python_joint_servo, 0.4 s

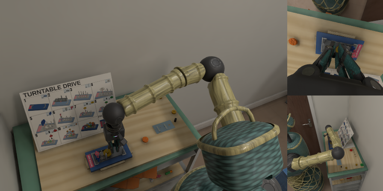R joints 110 11 86 115 -72 -82 -75, 490 192 119, 0 0 -100, 4 100 0, 11. Torso joints 483. Camera -80 359 1059, 63 -32 -71, -37 -92 8
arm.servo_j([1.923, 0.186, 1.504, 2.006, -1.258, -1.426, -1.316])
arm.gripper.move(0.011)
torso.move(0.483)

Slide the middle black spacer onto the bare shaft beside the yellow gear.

arm.servo_j([1.918, 0.186, 1.493, 2.010, -1.267, -1.417, -1.315])
arm.gripper.move(0.009)
